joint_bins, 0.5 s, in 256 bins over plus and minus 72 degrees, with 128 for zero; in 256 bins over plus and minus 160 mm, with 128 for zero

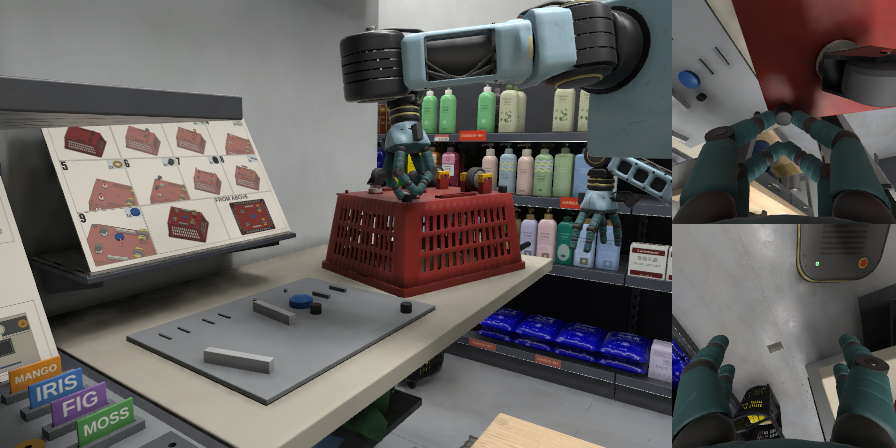R joints -12 15 7 126 18 -115 -87, 334 -301 47, 0 0 -100, 0 100 0, 112, tips 19 -66 131, 19 66 131, -19 66 131, -19 -66 131. L joints 79 61 -79 113 -85 104 -45, 387 254 203, -24 5 -97, -13 -99 -1, 12, tips 19 14 130, 19 -15 130, -19 -5 127, -19 5 128. Torso joints 740. Base. Camera -363 887 303, 84 -51 -17, -52 -85 0

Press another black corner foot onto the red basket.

129 128 128 127 128 128 128 255 128 128 128 128 128 128 128 128 128 128 128 128 128 128 128 127 128 129 128 0 128 128 128 128 128 128 128 128 128 128 128 128 128 128 128 128
